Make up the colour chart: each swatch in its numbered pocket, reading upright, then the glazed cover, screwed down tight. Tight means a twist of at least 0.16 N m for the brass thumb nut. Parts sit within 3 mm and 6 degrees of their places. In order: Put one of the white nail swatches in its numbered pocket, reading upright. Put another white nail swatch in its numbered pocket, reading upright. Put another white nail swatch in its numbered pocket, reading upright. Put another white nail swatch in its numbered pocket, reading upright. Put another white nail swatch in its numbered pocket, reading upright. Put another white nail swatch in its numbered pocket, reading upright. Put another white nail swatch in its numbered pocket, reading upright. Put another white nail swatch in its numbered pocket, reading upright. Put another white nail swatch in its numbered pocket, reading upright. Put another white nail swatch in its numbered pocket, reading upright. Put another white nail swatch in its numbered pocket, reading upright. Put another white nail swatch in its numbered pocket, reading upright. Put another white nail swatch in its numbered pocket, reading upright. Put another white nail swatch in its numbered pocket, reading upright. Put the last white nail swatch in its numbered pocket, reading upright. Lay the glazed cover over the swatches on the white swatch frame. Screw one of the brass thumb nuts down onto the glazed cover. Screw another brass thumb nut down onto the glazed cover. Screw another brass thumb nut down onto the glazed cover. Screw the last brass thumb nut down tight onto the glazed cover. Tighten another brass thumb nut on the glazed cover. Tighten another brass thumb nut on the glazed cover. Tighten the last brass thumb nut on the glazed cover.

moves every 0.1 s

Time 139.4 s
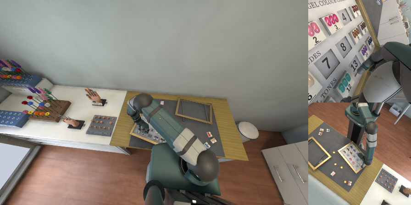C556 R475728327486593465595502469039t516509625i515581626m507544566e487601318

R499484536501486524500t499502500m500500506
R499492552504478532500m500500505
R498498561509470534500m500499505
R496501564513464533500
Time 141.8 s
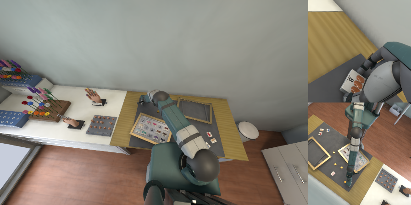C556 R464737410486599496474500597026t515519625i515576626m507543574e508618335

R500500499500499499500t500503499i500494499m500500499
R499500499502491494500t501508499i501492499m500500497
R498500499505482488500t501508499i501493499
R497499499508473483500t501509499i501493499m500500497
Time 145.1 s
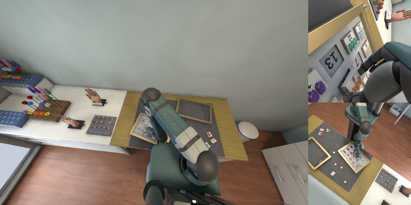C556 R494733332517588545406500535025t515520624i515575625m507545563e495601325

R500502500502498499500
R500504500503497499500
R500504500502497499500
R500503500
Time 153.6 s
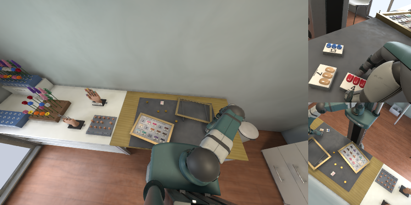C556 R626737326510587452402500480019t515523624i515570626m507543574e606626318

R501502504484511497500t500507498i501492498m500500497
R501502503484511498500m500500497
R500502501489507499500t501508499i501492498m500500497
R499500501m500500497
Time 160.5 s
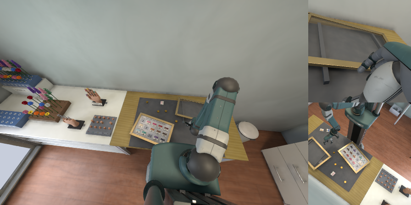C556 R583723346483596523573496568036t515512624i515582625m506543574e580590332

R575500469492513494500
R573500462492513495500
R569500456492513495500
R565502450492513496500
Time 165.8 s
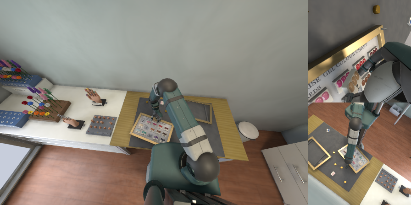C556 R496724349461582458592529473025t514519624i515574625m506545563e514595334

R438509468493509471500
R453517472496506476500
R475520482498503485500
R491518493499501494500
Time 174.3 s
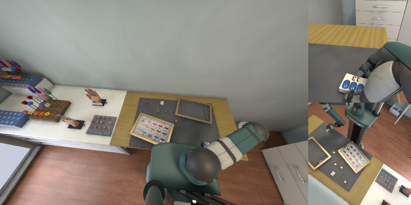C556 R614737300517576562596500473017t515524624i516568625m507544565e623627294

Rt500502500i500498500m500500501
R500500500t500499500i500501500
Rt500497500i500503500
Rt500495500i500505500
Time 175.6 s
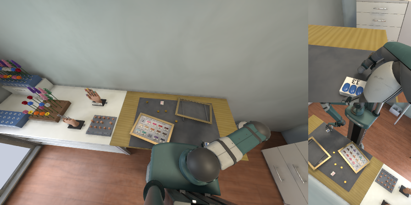C556 R614734300517577561597498475036t515511624i515582626m506543574e623624294

R501483503481483492500
R500489505473474488500
R499495506467468485500
R499498506464465484500
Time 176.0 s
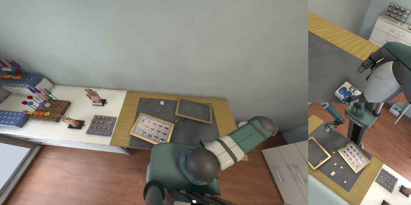C556 R614730301515590541598482503036t515512624i515582626m506543574e622614297

R499499506464463483500
R498500505464463482500
R496501505465462481500
R496501504466463481500
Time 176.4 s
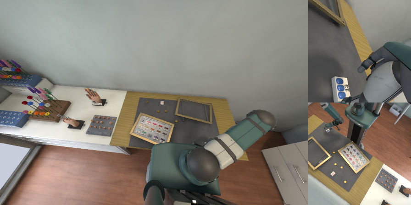C556 R614730301531595499570477568036t515512624i515582626m506543574e619609302

R496502504468464481500
R496505502474470484500
R497508501480478488500
R499510501489488494500
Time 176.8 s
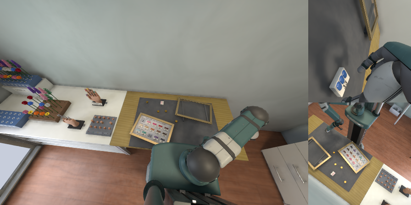C556 R614731301556581484531497595036t515512624i515582626m506543574e616611307

R499511500496495498500
R499507500
R500503500500500500500
hold
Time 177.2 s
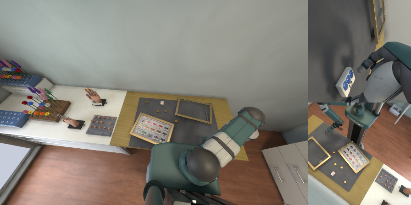C556 R614734301559579484527500596036t515512624i515582626m506543574e615614308

hold
R499506501499497497500t500505500i499495500
R499511501498495494500
R499509501499496495500t500505500i500495500
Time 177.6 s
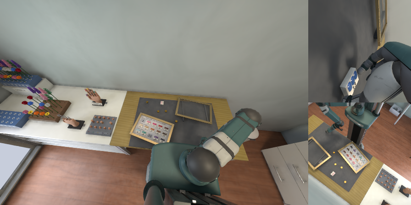C556 R614737302563576485523500597030t515515624i515578626m506543574e615618308

Rt500504500i500494500
Rt500504500
R500500500500501501500
R501500500502505507500t500501500
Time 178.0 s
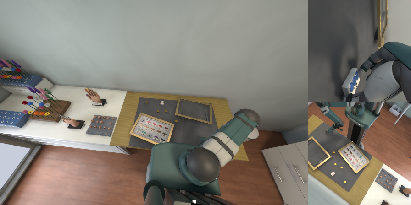C556 R614737302563577485523500597026t515518624i515575626m507543574e615619308

R503499501505511514500t500504499i501494499m500500499
R504498500508518520500t501507499i501491498m500500497
R505497500510523522500
R504497500510523520500t501508499i501492499m500500497
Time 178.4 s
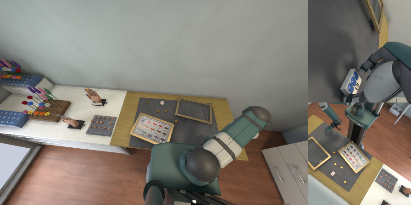C556 R614737302535592482548499588025t515518624i515573625m507543571e616609306

R503498500508519515500m500500497
R502499500505512508500m500500497
R500498500502505503500m500500497
R499491502501501502500
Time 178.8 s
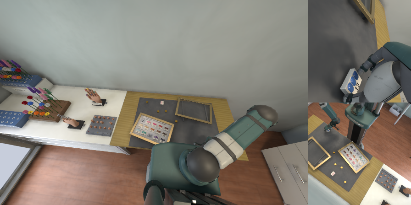C556 R614736302522596483560500580025t515518624i515573625m507543568e617603304

R496480507501501504500m500500497
R488467521503505511500
R477461536505509520500m500500497
R464469549504514527500
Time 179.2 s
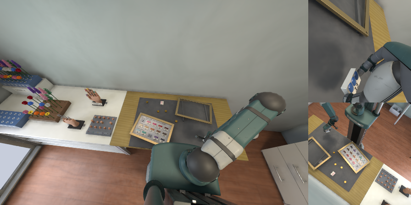C556 R609725310506599486565506576025t515518624i515573625m507543565e608586308

R452482556501518531500
R442493555496521531500m500501498
R435498550491523528500
R428501543487523524500
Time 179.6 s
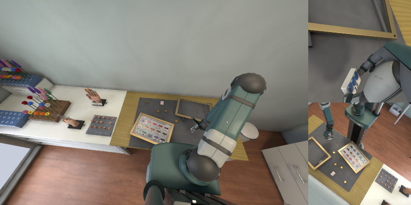C556 R582720332458590486575543550026t515518624i515573625m507544563e587573320

R422502536483523519500
R418502527479523513500
R416502518477522506500
R415501508476520500500
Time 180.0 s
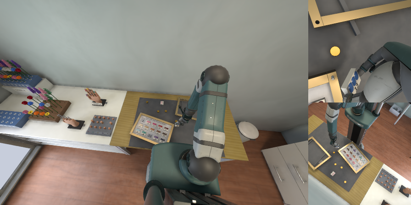C556 R548721341440577478577563510026t515518624i515573625m507544563e560574331

R416501499476518493500
R416501490476517486500
R418501482479515480500
R419502473483512474500
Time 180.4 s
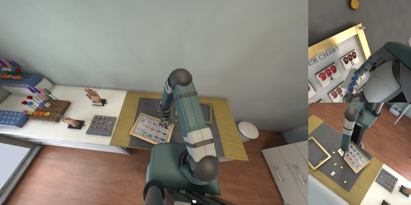C556 R513721335452581467587542474026t515518624i515573625m507544563e526579332

R424506467487509470500
R436517465492506470500
R453527470496503475500
R474528481499501485500
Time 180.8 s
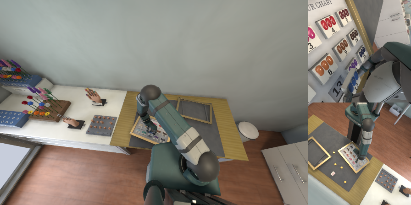C556 R490728321483591462594503465026t515518624i515573625m507544563e495594323

R490522492500500493500
R499512498
hold
R501501501500500501500
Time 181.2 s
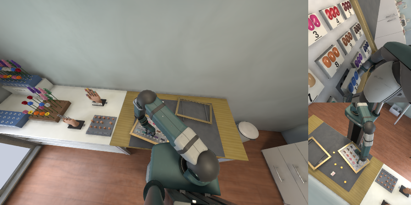C556 R489732320486592462594500465026t515518624i515573625m507544563e490601321

hold
hold
hold
R500500500502502499500
R500501499503503499500
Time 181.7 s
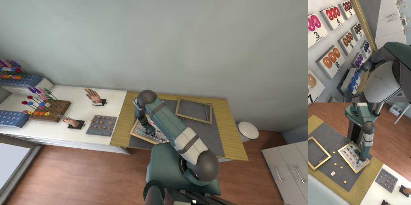C556 R489733320486592463593500464026t515518624i515573625m507544563e490601321

R500503499
R500504499
R500504500500500500500
R499502500
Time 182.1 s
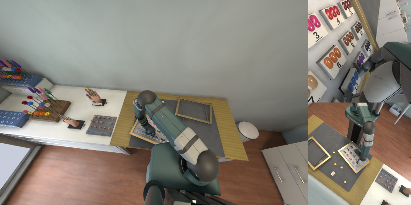C556 R489734320486593465593500463026t515518624i515573625m507544563e490601321

R500501499
hold
R500500500
Rt502508499m500501500
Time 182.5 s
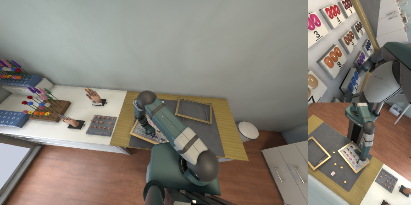C556 R489734320486593465593500463025t515518624i515573625m507544563e490602321

Rt501506499i500494499
Rt500502500i500498500m500500501
Rt499499500i500501500m500499500
Rt499497500i500503500
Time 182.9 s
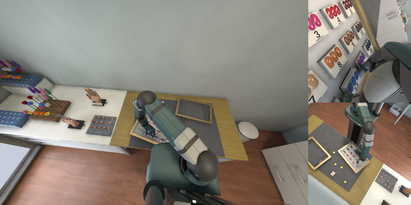C556 R489734320486593465593500463027t516518624i515574626m507545563e490602321

Rt500496500i501503500
Rt500497500i500503500
hold
Rt500497500i500501500
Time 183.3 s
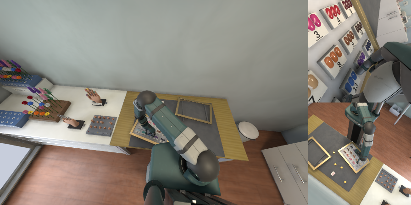C556 R489734320486593465593500463030t515516624i515577626m507544562e490602321

hold
hold
Rt500496500
R500498500
R500495500
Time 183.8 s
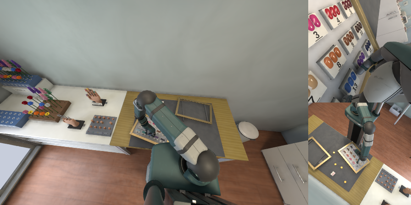C556 R489734320486593465593500463032t515514624i515577626m507544562e490601321

R500493500
R500493500
R500495499t500502500i500501500m500500503
Rt500503500m500499506
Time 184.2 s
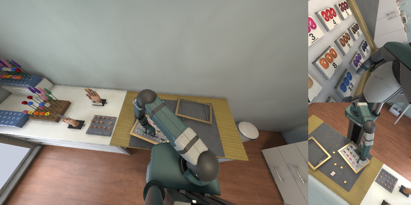C556 R489731320486593465593500463033t515513624i515578626m507544564e490599321

Rm500501507
Rm500500506
R501498501t500497500i500504500m500500506
R501490503500500501500
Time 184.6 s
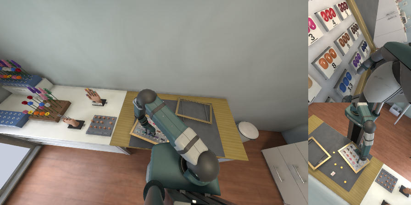C556 R489731320486593465593500463032t515514624i515579626m507544571e490599321

R503482507501499504500
R509481521502496514500
R517485538504492523500
R524492555509486530500
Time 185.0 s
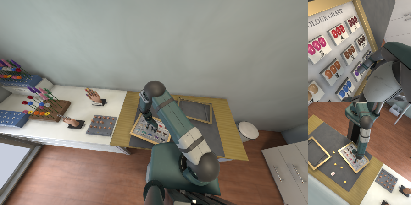C556 R493724331467588467593523470036t515512624i515582626m507544574e499589324

R527498564514480532500
R527500568520474529500
R525500569524470524500
R523500569527467517500
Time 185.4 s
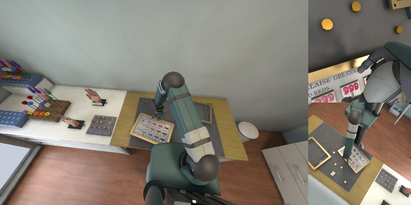C556 R502723356447580471582557508036t515512624i515582626m507544574e519583332

R522500569529464511500m500500501
R522500570531462505500
R523499570533461499500
R523500569534460493500
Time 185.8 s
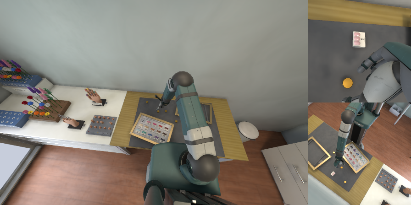C556 R512723388455587480551543575037t515511624i515582626m507544574e530586336

R521503566533462488500
R518514557529468485500
R514524545524476486500
R508526526515486491500
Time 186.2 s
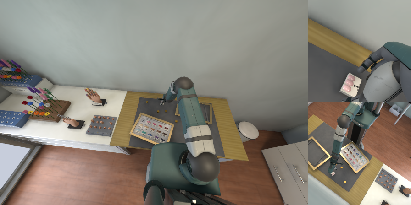C556 R519730410477597500518505598037t515511624i515582626m507544575e535598341

R504521512508493495500
R501512503
hold
hold
hold
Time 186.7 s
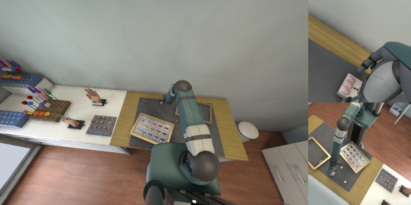C556 R520734412479598503514500599037t515511624i515582626m507544575e535604342

R500506500t500505500i500496500
R500511500
R500510500t500505500i500495500
Rt500504500i500495500
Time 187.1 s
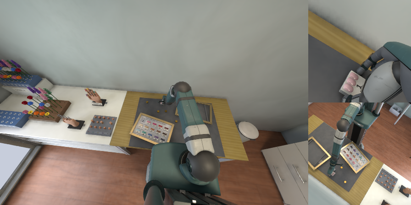C556 R520737412479598503515500599030t515516624i515578626m507544575e535607342

Rt500504500i500495500
R500500499501502502500i500496500
R501500499502510508500t500499500i500499500
R502501498504519516500t500503500i500495499m500500499
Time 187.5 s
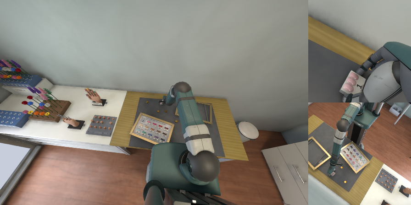C556 R519737412472596507523500597027t515517624i515575626m507544574e535608342

R504502497509526523500t501507499i501492498m500500497
R504503495513528528500t501508499
R504503495515524527500t501509499i501493499m500500497
R503503496514518523500t500508499m500500497
